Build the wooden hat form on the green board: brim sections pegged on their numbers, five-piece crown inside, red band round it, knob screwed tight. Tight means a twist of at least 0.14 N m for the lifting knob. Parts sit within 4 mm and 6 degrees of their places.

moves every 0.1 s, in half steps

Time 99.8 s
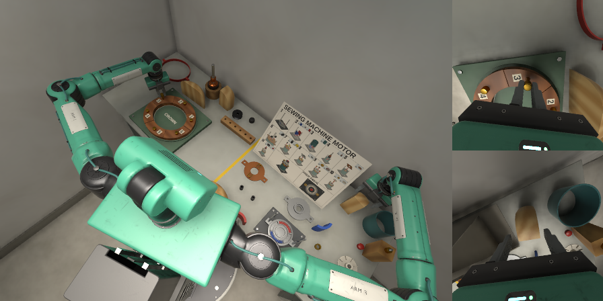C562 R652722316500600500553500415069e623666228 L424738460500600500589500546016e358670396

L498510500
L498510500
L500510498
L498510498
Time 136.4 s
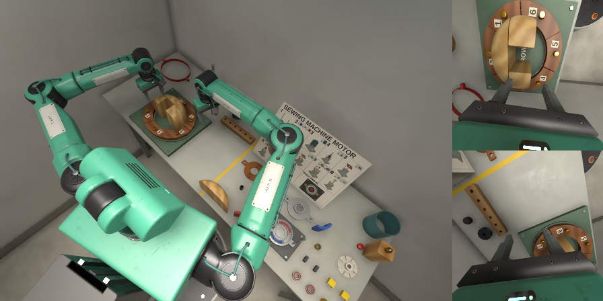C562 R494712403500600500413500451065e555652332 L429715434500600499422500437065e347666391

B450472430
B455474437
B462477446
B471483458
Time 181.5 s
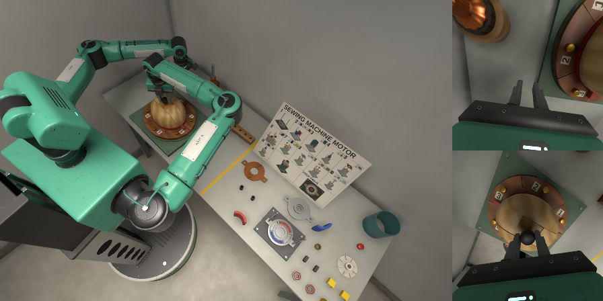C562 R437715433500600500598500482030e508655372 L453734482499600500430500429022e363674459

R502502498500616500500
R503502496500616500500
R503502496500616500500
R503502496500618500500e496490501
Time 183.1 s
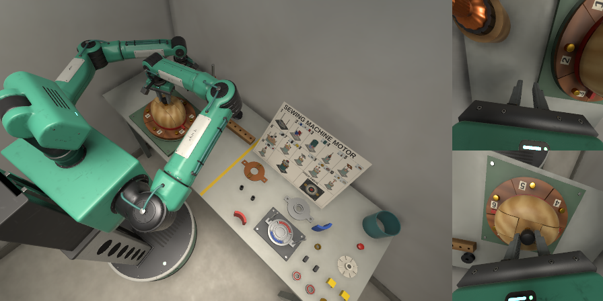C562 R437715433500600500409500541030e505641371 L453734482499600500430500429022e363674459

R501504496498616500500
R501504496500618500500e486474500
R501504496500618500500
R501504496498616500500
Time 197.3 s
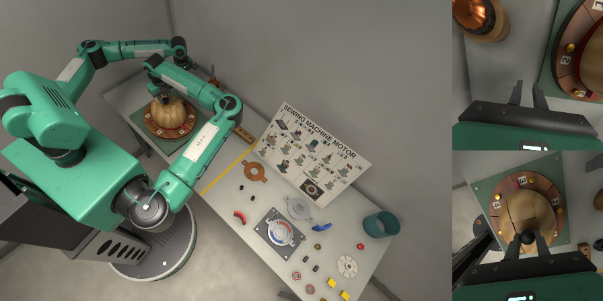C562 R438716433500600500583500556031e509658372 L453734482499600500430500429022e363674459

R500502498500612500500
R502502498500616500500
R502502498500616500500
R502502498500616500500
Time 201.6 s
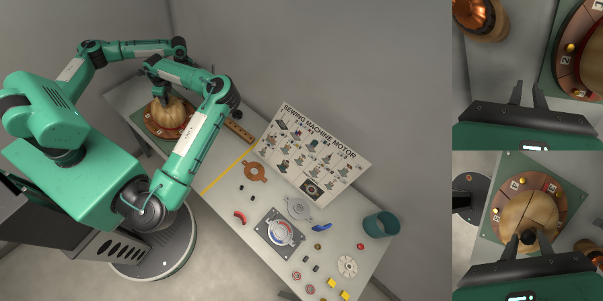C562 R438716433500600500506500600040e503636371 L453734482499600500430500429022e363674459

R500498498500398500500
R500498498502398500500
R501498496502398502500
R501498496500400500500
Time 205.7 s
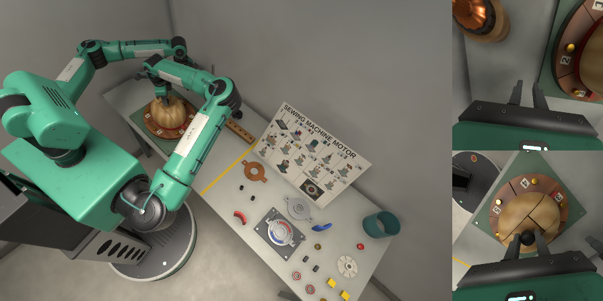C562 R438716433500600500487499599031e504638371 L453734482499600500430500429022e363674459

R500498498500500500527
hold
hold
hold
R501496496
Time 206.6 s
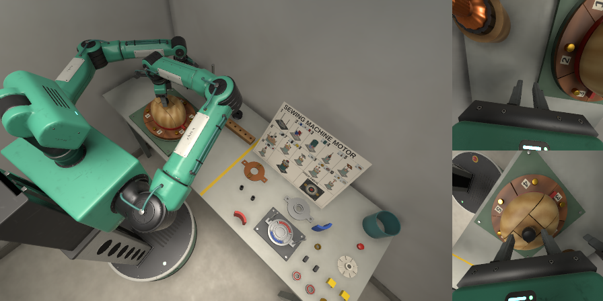C562 R438712432500600500487500599058e504635369 L453734482499600500430500429022e363674459

R510444441
R511442417
R513442405
R513444407
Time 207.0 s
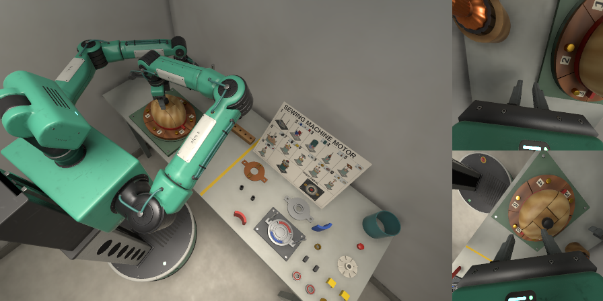C562 R440700417500600501487499599058e512626360 L453734482499600500430500429022e363674459

R511450421
R508460440
R504476462
R504490478
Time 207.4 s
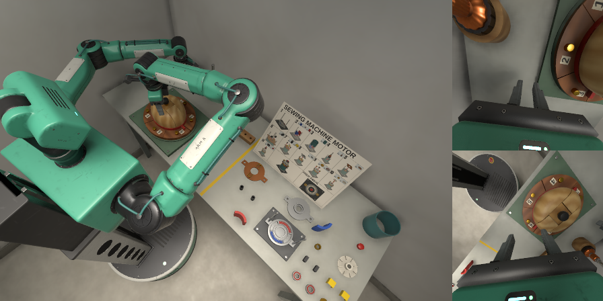C562 R441692404500600501487499599058e517620352 L453734482499600500430500429022e363674459

hold
R499498494
R499498496
hold
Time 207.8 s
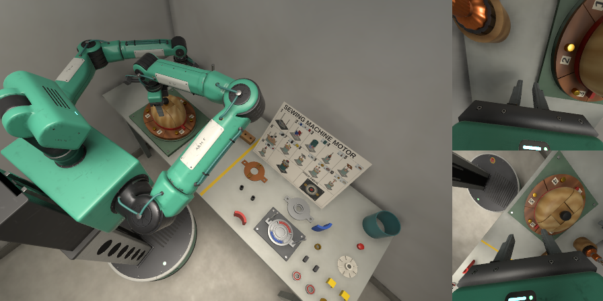C562 R441692403500600500487500599058e517620351 L453734482499600500430500429022e363674459

hold
hold
hold
hold
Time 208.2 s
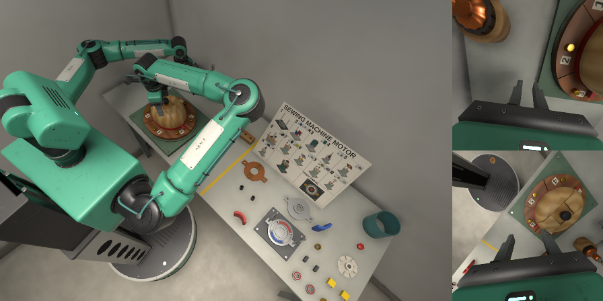C562 R441692403500600500487500599058e517620351 L453734482499600500430500429022e363674459

hold
hold
hold
hold
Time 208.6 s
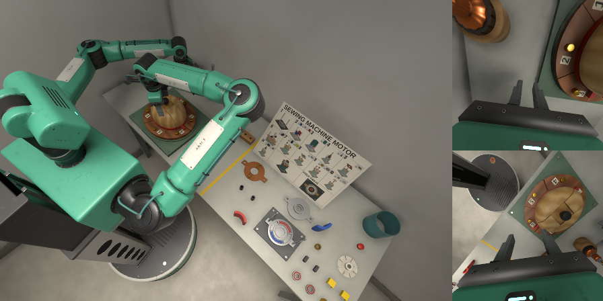C562 R441692403500600500487500599058e517620351 L453734482499600500430500429022e363674459

done
